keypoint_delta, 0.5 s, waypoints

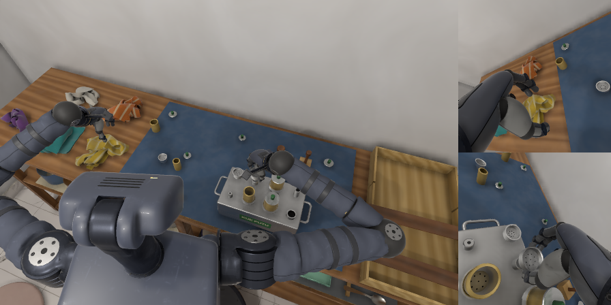R 90 846 529, 0 100 0, -38 0 92, 40, tips 15 19 124, 24 74 125, 6 74 125, -10 42 56, -22 42 51. L -452 760 657, -1 100 0, -1 0 -100, 59, tips 15 -9 124, 24 -84 125, 6 -84 125, -10 -40 66, -21 -39 59. Base. Camera 1029, -1 81 59, 100 1 0

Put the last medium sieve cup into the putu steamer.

R501512500493501514505501487t501515498i499492499m500493498r500500500l501499501 L500500500500500495500500504t500500500i500500500m500500500r500500500l500500500 B500500500
